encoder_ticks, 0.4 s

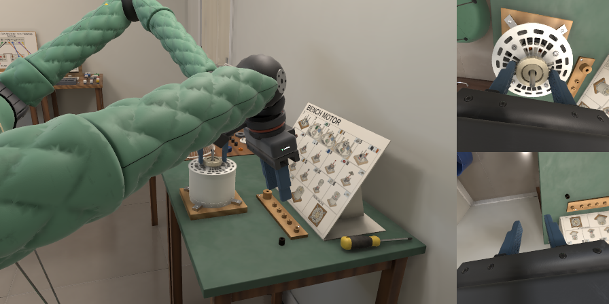R joints 120 64 -106 111 -83 82 36, 745 -372 240, 26 5 -96, -18 98 1, 40. L joints 130 23 -128 110 121 -62 157, 694 25 147, 0 0 -100, 100 1 0, 59. Torso joints 516. Camera 511 -948 540, 21 91 -35, 98 -22 3
3412,2774,837,3311,1099,2986,2457,40,3527,2313,590,3301,3423,1340,3835,59,516

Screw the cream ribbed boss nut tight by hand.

3412,2775,837,3311,1099,2986,2457,40,3516,2320,604,3299,3413,1326,3768,43,516
